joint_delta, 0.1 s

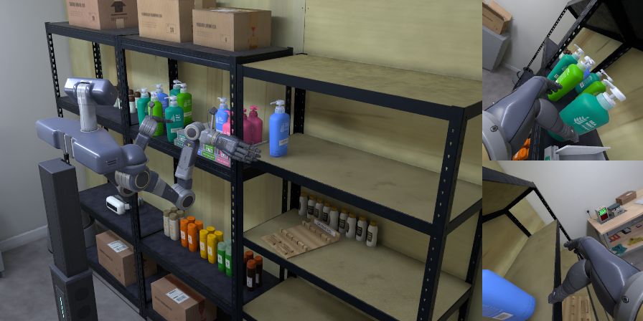R joints -9 58 13 111 -65 -90 82, 502 -408 488, 85 -38 -35, -40 -92 3, 96, tips 11 -13 122, 22 112 122, 4 114 125, -14 113 119, -29 106 101. L joints -2 43 -14 112 -56 -96 111, 551 292 438, 95 21 -22, 22 -98 2, 96, tips 15 12 123, 21 -105 125, 4 -106 125, -13 -107 121, -28 -104 102. Torso joints 830. Base. Camera -736 -1691 1139, 63 68 -37, 74 -68 0

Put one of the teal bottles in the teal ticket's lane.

R500500500500500500500500t500500501i500500499m500501500r500500500l500501499 L457542481401400442565500t500500500i500499500m500500500r500501500l500500500 B500500500
